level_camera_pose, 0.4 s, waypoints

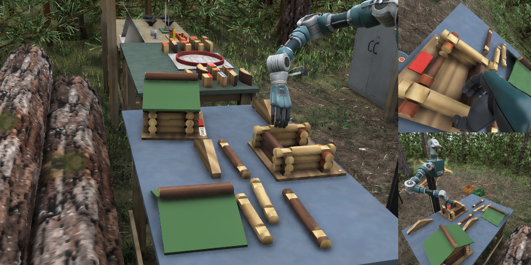R 348 663 1639, -2 99 16, 11 16 -98, 49, tips 15 15 124, 21 79 125, 4 78 125, -12 79 122, -28 81 109. Base. Camera 789, 2 41 91, 100 -4 0
R587666660498599516511516402049t500500500i500500500m500500500r500500500l500500500 B500500500

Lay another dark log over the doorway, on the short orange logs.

R572661650504599511467511406049
